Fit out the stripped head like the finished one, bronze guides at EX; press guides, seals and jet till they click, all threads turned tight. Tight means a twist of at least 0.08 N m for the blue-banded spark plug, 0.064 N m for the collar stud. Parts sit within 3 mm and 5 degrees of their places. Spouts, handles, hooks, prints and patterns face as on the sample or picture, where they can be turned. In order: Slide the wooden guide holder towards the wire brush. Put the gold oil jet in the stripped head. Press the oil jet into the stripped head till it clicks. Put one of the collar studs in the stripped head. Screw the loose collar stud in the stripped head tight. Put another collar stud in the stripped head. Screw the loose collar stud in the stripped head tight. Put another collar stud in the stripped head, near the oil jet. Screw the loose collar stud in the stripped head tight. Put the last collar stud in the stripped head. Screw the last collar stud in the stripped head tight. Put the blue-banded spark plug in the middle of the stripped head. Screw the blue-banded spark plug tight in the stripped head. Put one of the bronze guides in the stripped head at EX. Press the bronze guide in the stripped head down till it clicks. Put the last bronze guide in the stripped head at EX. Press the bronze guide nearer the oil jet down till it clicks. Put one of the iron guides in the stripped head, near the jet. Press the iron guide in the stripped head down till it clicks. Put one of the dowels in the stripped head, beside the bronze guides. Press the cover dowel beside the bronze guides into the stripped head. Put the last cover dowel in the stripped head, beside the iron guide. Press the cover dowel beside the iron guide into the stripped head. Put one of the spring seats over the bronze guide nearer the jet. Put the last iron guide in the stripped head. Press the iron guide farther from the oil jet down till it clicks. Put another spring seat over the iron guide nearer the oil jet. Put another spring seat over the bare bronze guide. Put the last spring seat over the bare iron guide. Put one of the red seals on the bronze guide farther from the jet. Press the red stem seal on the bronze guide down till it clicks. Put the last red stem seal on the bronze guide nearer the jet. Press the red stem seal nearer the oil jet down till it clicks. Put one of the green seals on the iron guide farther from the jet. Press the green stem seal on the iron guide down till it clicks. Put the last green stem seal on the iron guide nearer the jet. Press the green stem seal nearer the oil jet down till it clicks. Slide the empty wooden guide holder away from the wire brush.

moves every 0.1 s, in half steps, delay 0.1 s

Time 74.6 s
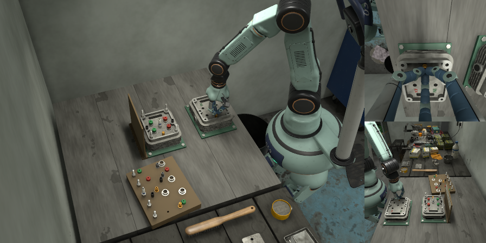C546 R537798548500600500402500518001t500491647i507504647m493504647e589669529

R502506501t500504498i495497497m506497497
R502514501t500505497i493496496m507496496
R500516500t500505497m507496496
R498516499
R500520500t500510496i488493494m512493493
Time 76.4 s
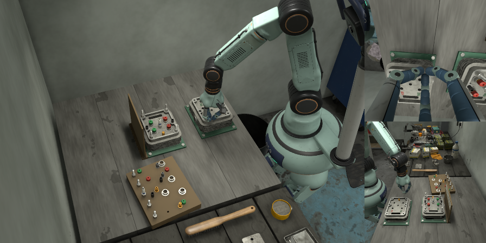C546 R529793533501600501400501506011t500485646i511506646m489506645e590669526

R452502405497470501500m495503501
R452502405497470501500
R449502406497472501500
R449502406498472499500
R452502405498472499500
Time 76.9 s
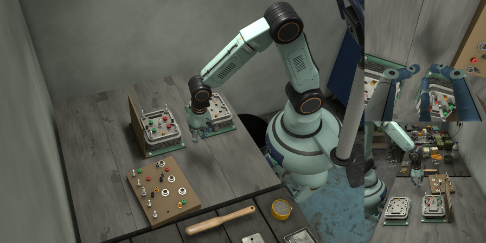C546 R515794507500600501402500479026t500478647i518510646m482511646e580673520

R452504405497472501500
R451504407499470502500
R451502407499470502500
R451502407497472501500
R451502407498472499500
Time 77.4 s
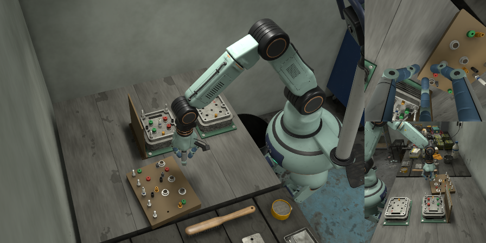C546 R502794480500600501412501453026t500478647i518510646m482511646e568681510

R451502407498472499500
R451504407497472501500
R452504405499472502500
R451502407499472502500
R451504407497472501500
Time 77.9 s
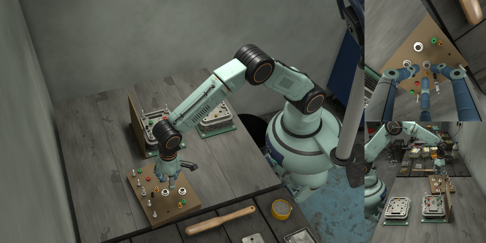C546 R489794454501600501428501431026t500478647i518510646m482511646e557695496

R453508408497472501500
R454514415497474501500
R465520436499482502500
R481524462499492502500
R491514484
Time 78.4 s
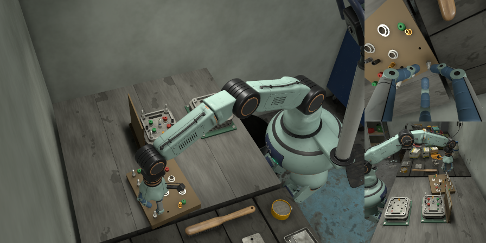C546 R478798433501600501444501417026t500478647i518510646m482511646e547718483

R497504497
hold
hold
hold
R498526499500512500500
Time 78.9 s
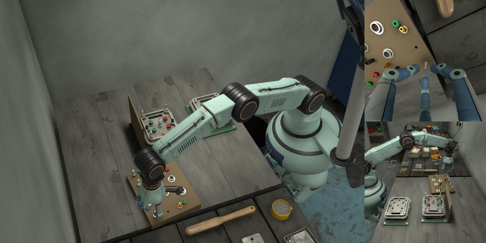C546 R477799432500600500444500417026t500478647i518510646m482511646e547722481

R498552499500522500500
R498554499500516500500
R500540500
R500522500
hold
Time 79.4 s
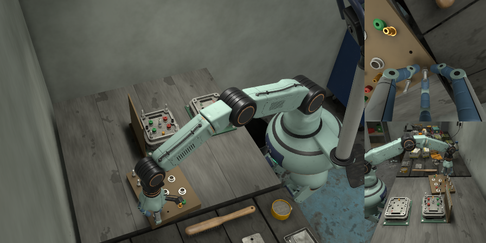C546 R477810432500600500436500423026t500478647i518510646m482511646e545726480

R500500500
Rt500506500i496498500m504498500
hold
Rt500506500i496498500m504497500
Rt500506500i496498500m504497500
Rt500505500i496498500m504497500
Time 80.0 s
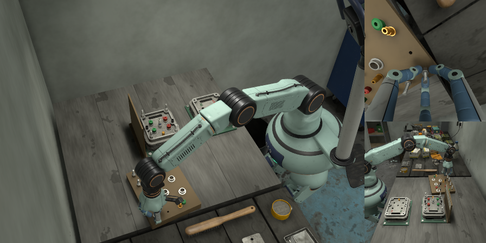C546 R477810432500600500436500423017t500485647i515508646m485508647e545726480

Ri496498500m505498500
Rt500500499i500499500m505498500
Rt500504498i497498498m503498498
Rt500509495i490494494m509495494
Rt500512495i487493493m511494493
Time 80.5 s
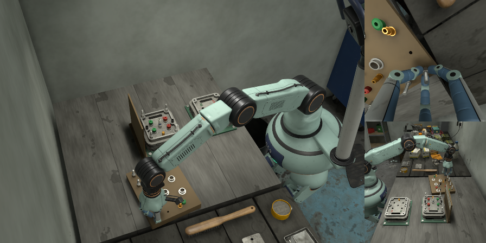C546 R477810432500600500436500423011t500487647i513507647m489506647e545726480

hold
hold
R500482500m510493494
R501466503
R508456518500498500500
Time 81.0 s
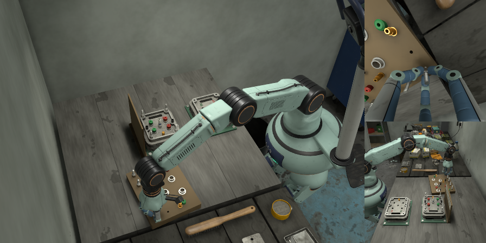C546 R477808432500600500436500423009t500489647i512507646m489506646e545725480

R515456538500494500500
R527466567500492500500i488492493m511493493
R537480586500490500500i489492494m510493494
R541488596501488498500i488492493m511493493
R543492597501488498500t500511494i486491492m513492492
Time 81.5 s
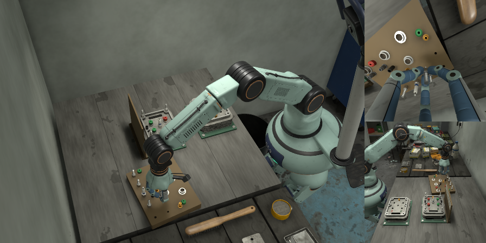C546 R483799448499600500441499419009t500489647i512507646m489506646e551707489

R542494599501490498500t500513494i485490491m514491491
R540494598501490498500t500513493i484490490m515491490
R541494596501488498500
R541492596502488501500
R541492596502488501500
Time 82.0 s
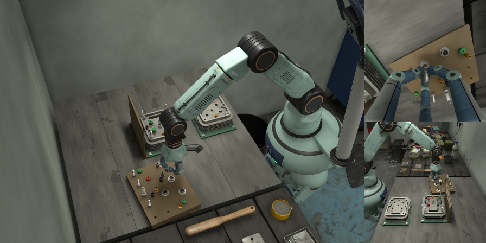C546 R495798475500600499451499413008t500489647i512507646m490506646e560689504

R542494599501488498500
R541494596501490498500
R539494595503490499500
R541494596503488499500
R541494596500488500500
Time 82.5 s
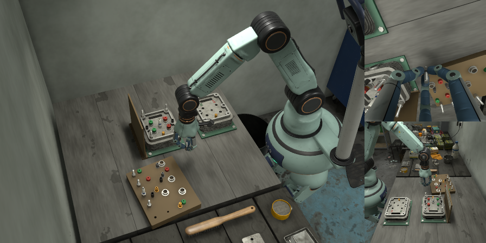C546 R506796502500600500461500408008t500489647i512507646m490506646e570679516

R541492596500488500500
R540492598501488498500
R540494598503490499500
R539494595502490501500
R541494596500488500500
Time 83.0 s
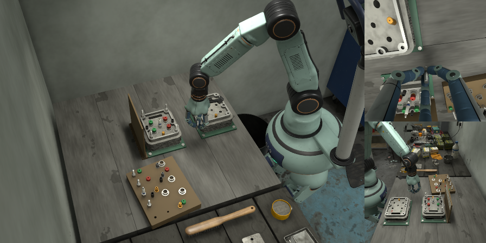C546 R518795529500600500471499404008t500489647i512507646m490506646e579673524

R540494598501488498500
R540496598503488499500
R539496595503488499500
R541498596503490499500
R540500598503490499500
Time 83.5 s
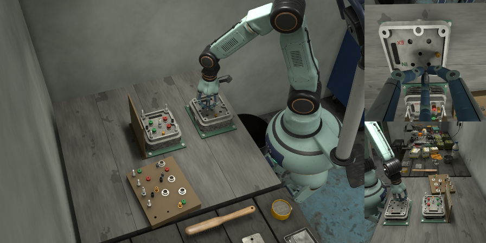C546 R529793556500600499482499402008t500489647i512507646m490506646e585670531

R539502597500488500500
R537506590500488500500
R528512569503492499500
R518516546
R506510522
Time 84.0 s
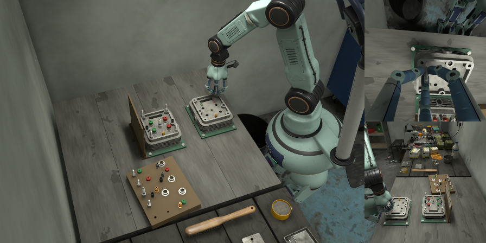C546 R539795579500600499491499400008t500489647i512507646m490506646e585671538

hold
hold
hold
R500504500501500498500
R497506501500500496500
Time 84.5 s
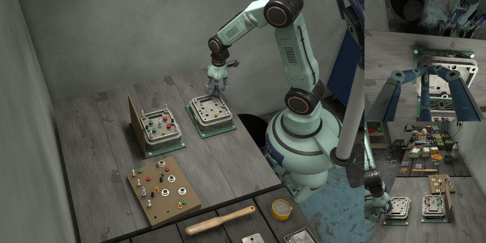C546 R540796581500600500491500400008t500489647i512507646m490506646e583671540

R497506501t501513493i483491490m514491491
R500506500
R501506498
R500508500
R500512500
